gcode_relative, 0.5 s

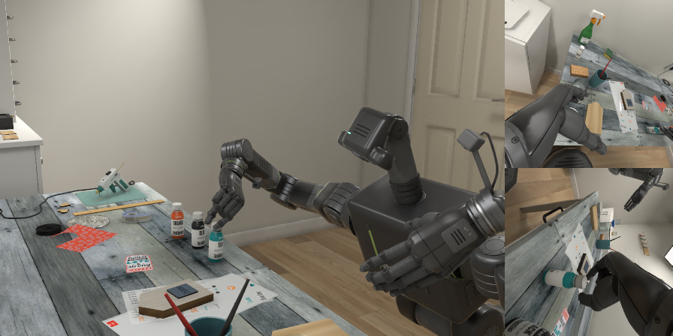R 450 -344 864, 70 2 -72, -1 100 2, 18, tips 15 21 125, 15 64 126, 6 44 70, -10 41 63, -22 39 57. L 432 241 998, -2 -88 -47, -90 -19 39, 96, tips 15 12 123, 21 -106 124, 4 -106 125, -13 -107 122, -28 -104 102. Camera 1010 806 1304, -49 -84 -23, -87 50 1

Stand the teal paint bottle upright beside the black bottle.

T1 G91 G1 X-25.6 Y10.1 Z70.0 A0.0 B0.0 C0.0 S38.0
T1 M100 (thumb) 0.0 -8.8 -0.9
T1 M100 (index) 0.0 17.6 0.0
T1 M100 (middle) 0.1 0.1 2.9
T1 M100 (ring) 0.1 -0.6 2.2
T1 M100 (little) -0.2 0.0 2.1
